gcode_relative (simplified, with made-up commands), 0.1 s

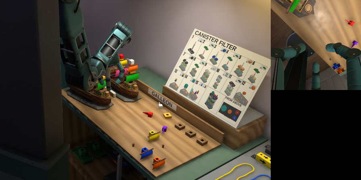R 434 6 991, -2 -10 -99, -13 -99 10, 55, tips 0 -36 152, 31 18 152, -31 18 152. Base. Camera -795 -590 1705, 82 32 -48, 39 -92 6

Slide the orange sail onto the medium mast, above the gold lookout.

G91 G1 X-14.2 Y-19.6 Z-8.1 A0.5 B-0.9 C-1.3 S54.5
